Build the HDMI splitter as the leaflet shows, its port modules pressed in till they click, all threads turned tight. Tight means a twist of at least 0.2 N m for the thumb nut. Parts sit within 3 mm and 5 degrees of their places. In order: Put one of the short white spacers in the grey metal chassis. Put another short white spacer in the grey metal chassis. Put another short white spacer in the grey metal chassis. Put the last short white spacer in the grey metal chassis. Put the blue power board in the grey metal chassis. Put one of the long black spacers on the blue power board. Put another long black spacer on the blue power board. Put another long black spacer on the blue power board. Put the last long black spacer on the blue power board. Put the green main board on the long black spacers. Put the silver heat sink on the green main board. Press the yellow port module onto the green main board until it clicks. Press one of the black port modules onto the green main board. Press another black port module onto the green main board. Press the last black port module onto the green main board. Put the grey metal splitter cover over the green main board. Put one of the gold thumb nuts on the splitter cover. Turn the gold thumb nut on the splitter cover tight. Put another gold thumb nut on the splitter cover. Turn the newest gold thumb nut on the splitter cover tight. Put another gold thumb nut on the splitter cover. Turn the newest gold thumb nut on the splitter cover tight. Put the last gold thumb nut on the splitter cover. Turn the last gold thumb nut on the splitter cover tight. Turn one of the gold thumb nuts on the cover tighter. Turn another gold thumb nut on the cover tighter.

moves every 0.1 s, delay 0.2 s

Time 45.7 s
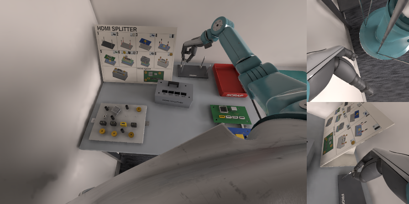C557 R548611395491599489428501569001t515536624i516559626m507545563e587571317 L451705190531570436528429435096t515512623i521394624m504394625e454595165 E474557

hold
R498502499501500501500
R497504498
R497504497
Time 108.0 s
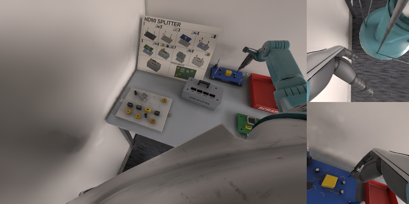C557 R633623393488599509557499582001t516536624i516559625m507546563e607573298 L451705190531570436528429435096t515512623i521394624m504394625e454595165 E474557

R500510500
R500506500
R500502500
hold
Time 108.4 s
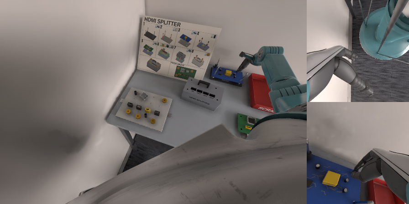C557 R633629393488599510557499582001t516536624i516559625m507546563e605574299 L451705190531570436528429435096t515512623i521394624m504394625e454595165 E474557

hold
Rt500505499i501495499
Rt501500500i500499500
Rt500499500i500501500
Rt500498500i500501500
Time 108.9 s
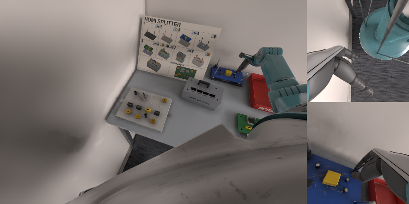C557 R633629393488599510557499582002t516536624i516560625m507546563e605574299 L451705190531570436528429435096t515512623i521394624m504394625e454595165 E474557

Rt500498500i500502500
Rt500497500i500503500
Rt500494500i500505500m500498503
Rt499495500i499503500m500499504
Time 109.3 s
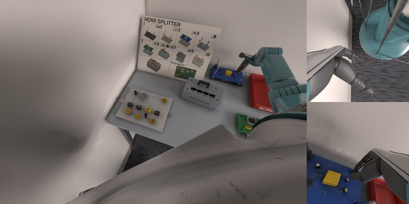C557 R633629393488599510557499582005t516533625i516562626m507546563e605574299 L451705190531570436528429435096t515512623i521394624m504394625e454595165 E474557

Ri499502500m500499507
Rm499501505
R500495500m499500504
R500485500
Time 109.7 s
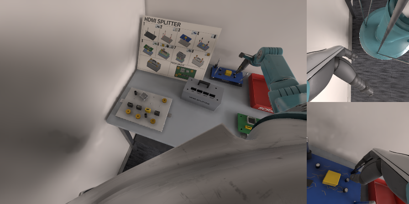C557 R633629393488599510557499582011t515528625i515566626m507544568e605574299 L451705190531570436528429435096t515512623i521394624m504394625e454595165 E474557

R500474500m500500502
R500466500m500500502
R494464497500498500500m500500502
R485465492500494500500m500500502e515492486
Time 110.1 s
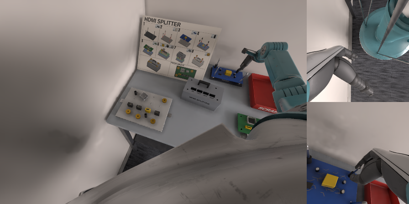C557 R633622393489599510557499582012t515528625i515566626m506544571e607573298 L451705190531570436528429435096t515512623i521394624m504394625e454595165 E474557

R473472485500490500500
R461481480499487501500m500500502
R453489476499486501500
R451493475499485500500
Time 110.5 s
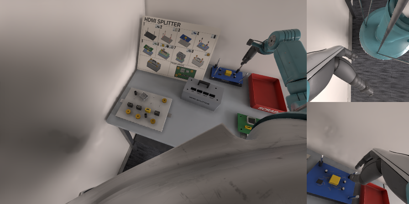C557 R625608389488599509549498587012t515528625i515566626m506544573e612570293 L451705190531570436528429435096t515512623i521394624m504394625e454595165 E474557

R450495474500484500500
R450497474500484501500
R450498474499485501500
R449499475499485501500
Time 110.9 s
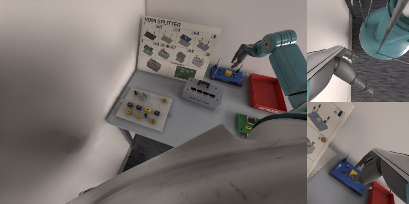C557 R605605378487599506528498596012t515528625i515566626m506544574e614575283 L451705190531570436528429435096t515512623i521394624m504394625e454595165 E474557

R449500475499485501500
R450502474499485500500
R450501475500485500500e500503494
R450502475500485501500
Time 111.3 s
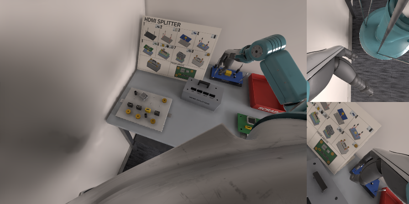C557 R586605369486599503510499599012t515528625i515566626m506544574e613579277 L451705190531570436528429435096t515512623i521394624m504394625e454595165 E474557

R450503474499485501500
R450503474499485501500
R450503475499484500500
R451504475500485500500
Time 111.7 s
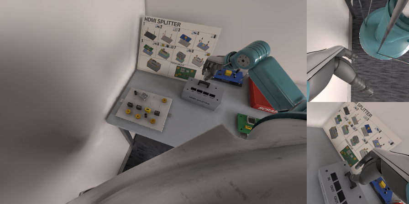C557 R562606356486599499486499599012t515528625i515566626m506544574e613580276 L451705190531570436528429435096t515512623i521394624m504394625e454595165 E474557

R451505475500485501500
R450506475499485501500
R450507475499485500500
R451508475500485500500
